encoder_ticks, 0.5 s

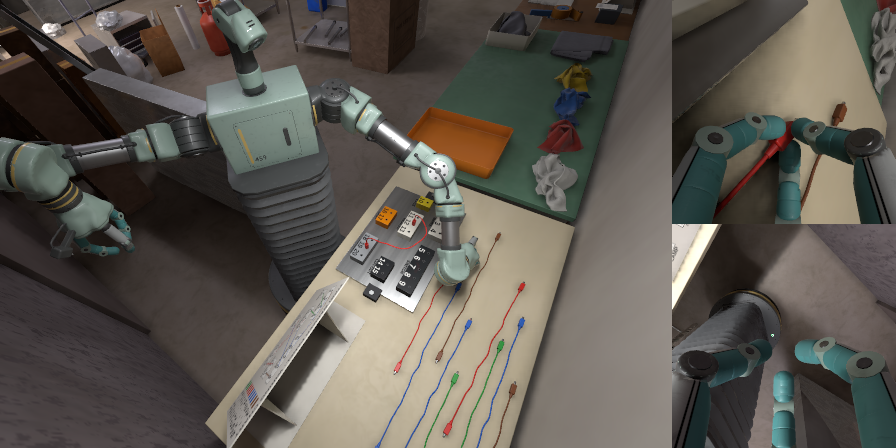R joints 132 67 -99 111 -121 145 -59, 365 -371 428, 0 0 -100, -65 -76 0, 23, tips 0 -20 147, 17 9 146, -17 9 146. L joints 71 39 -118 55 -149 116 113, 428 553 13, -46 67 -58, -33 48 81, 9, tips 0 16 146, 12 0 144, -10 0 143. Torso joints 438. Base. Camera 857 47 947, -59 8 -80, 27 96 -10
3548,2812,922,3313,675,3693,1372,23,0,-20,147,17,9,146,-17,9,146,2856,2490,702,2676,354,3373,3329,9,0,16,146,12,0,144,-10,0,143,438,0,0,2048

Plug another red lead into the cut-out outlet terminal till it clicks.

3548,2812,922,3312,675,3693,1372,23,0,-20,147,17,10,147,-17,10,147,2908,2481,678,2733,352,3437,3328,0,0,15,147,-5,2,136,6,2,134,438,0,0,2048
